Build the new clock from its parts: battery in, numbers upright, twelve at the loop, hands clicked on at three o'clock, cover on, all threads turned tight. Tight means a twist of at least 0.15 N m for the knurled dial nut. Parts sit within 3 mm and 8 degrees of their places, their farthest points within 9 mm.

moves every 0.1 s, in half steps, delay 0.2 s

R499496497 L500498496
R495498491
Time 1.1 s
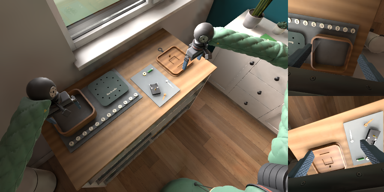C561 R566686402500600500421500438110e686649367 L410677318500600500421500438110e400638192

R487502472
R477506454e476514513
R477506454
R487502472
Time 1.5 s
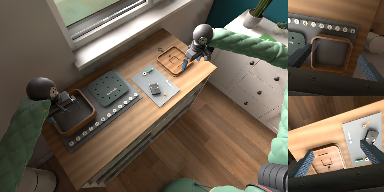C561 R563687397500600500421500438110e685650367 L410677317500600500421500438110e400638192

R496498489 L501498498
hold
hold
hold
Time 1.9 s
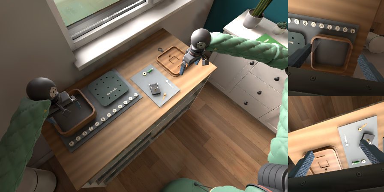C561 R561688394500600500421500438110e684651368 L410677318500600500421500438110e400638192

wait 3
R500494496
R501492494
hold
hold
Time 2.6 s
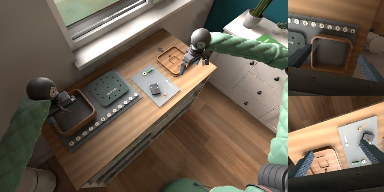C561 R561687394500600500421500438110e684651368 L410677318500600500421500438110e400638192

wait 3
R498496495 L500496496 B500499500
R499496493 L498496495 B501498500
R499496493 L499498493 B501497501
R499498493 L498498495 B501497501
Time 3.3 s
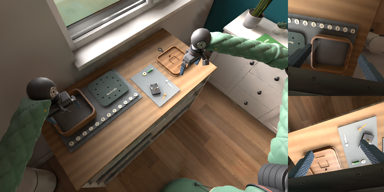C561 R561687393500600500421500438110e684651368 L410677317500600500421500438110e400638192

R498498490 L497498492 B502496501
R500496487 L496496489 B502495501
R500496487500502500500 L496498489 B502495502
R498496486 L496498489500502500500 B502494502
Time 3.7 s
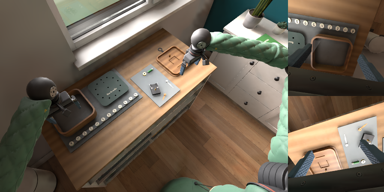C561 R561687394500600500422500438110e684651370 L410677318500600500422500438110e401638192

R498496486 L496496489 B503493501
R498496486 L496498489 B503493501
R499498484 L496498489 B504493502
R496496480 L495498487 B504491503
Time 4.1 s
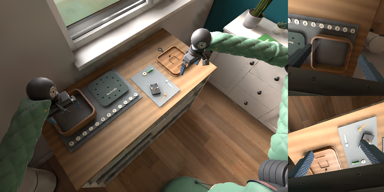C561 R562687393500600500421500438110e685651373 L410677318500600500421500438110e402638192

R496496480500502500500 L494498484 B504490503
R498496481 L496498485500502500500 B504490502
R498496479 L496496485 B504490502
R497496477 L494496484 B505489503
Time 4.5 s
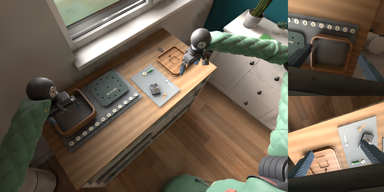C561 R561687394500600500421500438110e685651377 L410677318500600500421500438110e404639192

R496498476500502500500 L492498483 B505489503
R496498476 L492498483500502500500 B505488503
R496496474 L493498481 B505487503
R496496474 L493496481 B505487504
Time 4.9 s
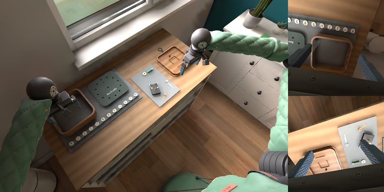C561 R561687393500600500421500438110e686651383 L410677318500600499421499438110e406639192

R496496474500502500500 L493496481502502501500 B505487503
R496496472 L491498481 B506486503
R496496472 L491498481500502500500 B506486504
R496498474500502500500 L493498481 B506485504
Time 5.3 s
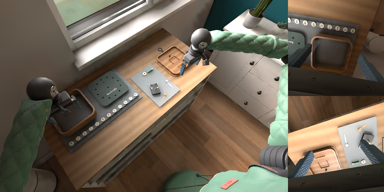C561 R562687393500600500421500438110e687650389 L410677318499600500421500438110e408640192

R496498472 L492498479 B506485504
R496496470e485490504 L492498479500502500500 B507484504
R496498470500502500500e487494505 L490496478 B507484504
R496496470e487494505 L492498479 B507484504
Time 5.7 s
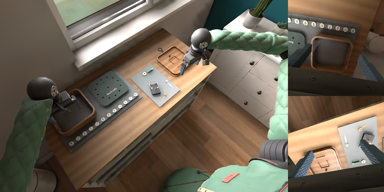C561 R561687393500600500421500438110e686650396 L410677318499600500421499438110e412641192

R496498470500502500500e486500507 L492496479500502500500 B507484504
R495496469 L491498476 B507484504
R496498470500502500500 L491498476500502500500 B507483504
R495498467 L490498478 B507483504
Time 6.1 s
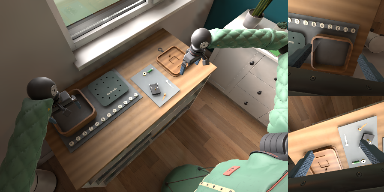C561 R561687394500600500421500438110e686649404 L410677318500600500421500438110e415641193

R497496468500502500500 L492496479500502500500 B507483505
R496498470 L492496479500502500500e501500494 B507483505
R495496467500502500500 L491496476 B507483504
R495496467 L491496476500502500500 B507483504
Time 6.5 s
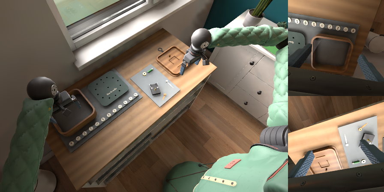C561 R561687394500600500421500438110e685648413 L410677318500600500421500438110e419642193

R496498470500502500500 L492498479 B507483504
R495498467500502500500 L490498478500502500500 B507482505
R496498470 L492498479500502500500 B507483504
R496498470500502500500 L491496476 B507483504
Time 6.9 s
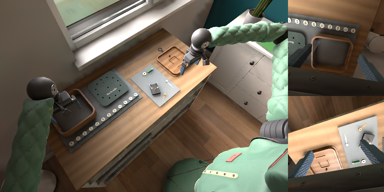C561 R562687394500600500421500438110e684647421 L410677318500600500421500438110e423642194

R497498468e482492505 L491496476500502500500 B507483504
R497498468 L492496479 B507483505
R497496468499502502500 L492496479500502500500 B507483505
R496496472 L491498481 B507484504
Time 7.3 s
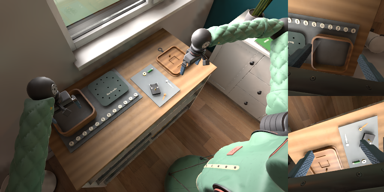C561 R562687394500600501421501438110e682646429 L410677318500600500421500438110e427643195

R496496470500502500500 L491498481500502500500 B507484504
R496498470 L493496481 B507484504
R496498470500502500500 L492496479500502500500 B507484504
R498498475 L494496480 B506485504
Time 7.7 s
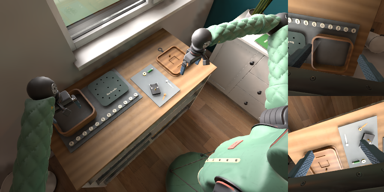C561 R562687393500600500421500438110e679645438 L410677318500600500421500438110e431644196

R498498475500502500500 L494496480 B506485504
R497498472 L494496480500502500500 B506485504
R497498472 L494498484 B506486503
R498498475498502499500e479492502 L494498484e499500497 B506486503
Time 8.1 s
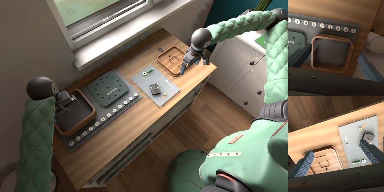C561 R562687394500600501421500438110e676644445 L410677318500600500421500438110e435645196

R499496478 L494496484e501496498 B506487503
R499496478 L495494482500502500500 B506487504
R497498477 L496498485 B505488503
R497498477499502502500 L496498485 B505488503
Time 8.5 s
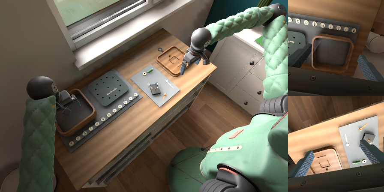C561 R562687394501600500421500438110e673641451 L410677319500600500421500438110e439645198

R500498480 L497496488 B504489503
R500498480500502500500 L496496485499502502500 B505489503
R499498482 L497496488 B504489503
R499498482 L497496488 B504490502
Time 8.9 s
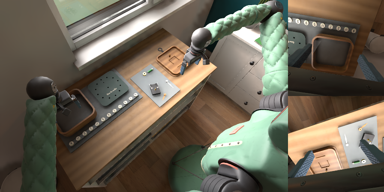C561 R562687394500600500421500439110e671641457 L410677319500600500421500439110e442646198

R500498485 L498496490 B504491502
R500498485 L498496490 B504492502
R500498487500502500500 L498498490 B503492503
R501498487 L500498491502502501500 B503493502
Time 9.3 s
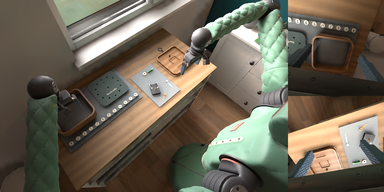C561 R562687394500600500421500438110e668640461 L410677319500600499421499438110e444646200

R501496487 L502496492 B503493501
R501498489 L501496494 B502494501
R502498492 L500496496 B502495502
R502498492 L501496494 B502496501
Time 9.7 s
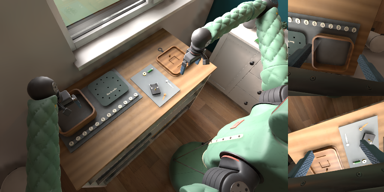C561 R562687394501600500421500439110e666639464 L410677319500600500421500439110e446647200

R502498492 L501496494 B502496501
R503498495 L502496496 B501497501
hold
R503496497 L503496499 B500499500
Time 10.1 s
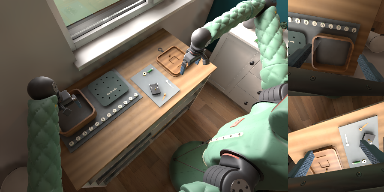C561 R562687394501600500421500438110e665639466 L410677319500600500421500438110e447647200

hold
hold
hold
R494506499500502500464 L504506511500500500460
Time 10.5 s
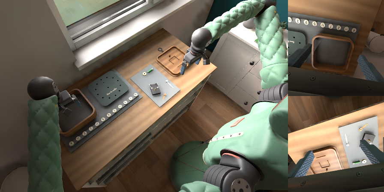C561 R562687394501600500421500438110e665639466 L410677319500600500421500438110e447647200

R484512497500504500500 L505518522500500500460
R476518495500506500500 L506530534500498500460
R469522497500508500500 L505536542500498500460
R460530495500510500500 L507544552500498500460
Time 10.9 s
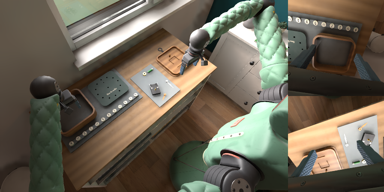C561 R559689394501600500420500440075e661640466 L410681323500600500421500438070e446648203

R452538493499512502500 L508552559500498500460
R444542492501514503500 L509558566499498502469
R442544491501516503500e431514497 L508560563500498500500e481510564
R442544491500514500500e431514497 L510558564502498501500
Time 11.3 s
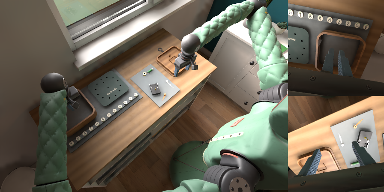C561 R549697393500600500415500447074e650642467 L411692334500600500422500437000e443650213

R442544491500514500500e432516495 L508556563502496501500
R445544490500514500500e433522493 L508558563
R444546492501516503500 L508560563500498500500
R444548492501516503500 L510562564500498500500
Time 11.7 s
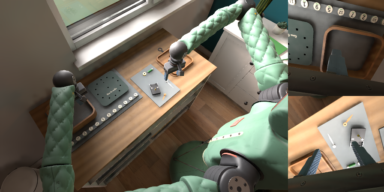C561 R536707391501600500410501456074e637644466 L413705348500600500424500435000e441652224

R444548492499514502500 L508560563
R447546491499514502500 L509562561502496501500
R451544493501514503500 L508562559
R460540495502512501500 L508556550499498502500e495524568
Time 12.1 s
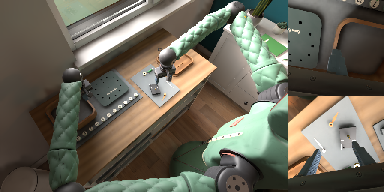C561 R524717390500600500406500466074e625650464 L414718361500600500425500434000e439657236

R471534496500510500500 L506548540499498502500e497522560
R484524497499508502500 L505534527e499518541
R492516498 L505522513e499514530
R499506497 L505508504e500512520
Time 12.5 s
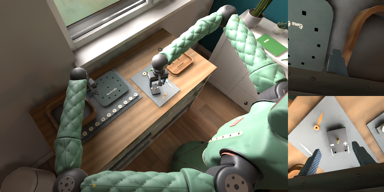C561 R517725389500600500404500474074e618653463 L415730369500600500426500433000e438661245

R501498498
hold
hold
hold
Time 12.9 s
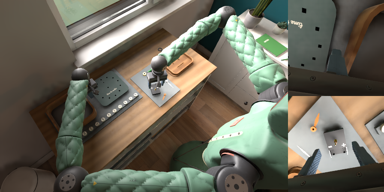C561 R517726388500600500403500474074e618654463 L415731370500600500426500433000e438661246

hold
R504498502 L504494500
R505498503 L506492501
R505498503
hold
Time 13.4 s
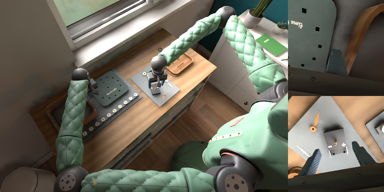C561 R517726389500600500403500474074e618654463 L415731370500600500426500433000e438661246

hold
R501510498500502500500
R501524498
R501538498
R500540500
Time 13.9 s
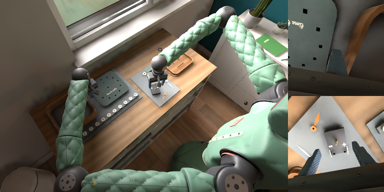C561 R517728389500600500403500475074e618656463 L415731370500600500426500433000e438661246

R501538498
R503528499e492516498
R503516499
R502506501
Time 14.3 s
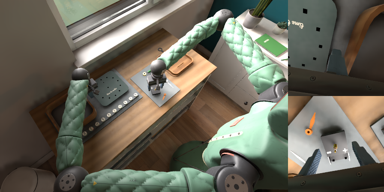C561 R517736389500600500403500475074e617660463 L415731370500600500426500433000e438661246

hold
hold
R503498499500500500460
R503498499500500500460
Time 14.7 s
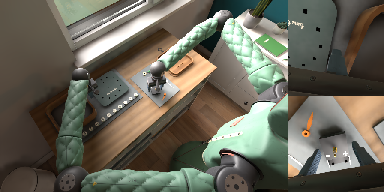C561 R517738389500600500403500475074e616660463 L415730370500600500426500433000e438661246

R503498499500500500460
R503498499500500500490
R503498499500500500490
R504498500500500500490
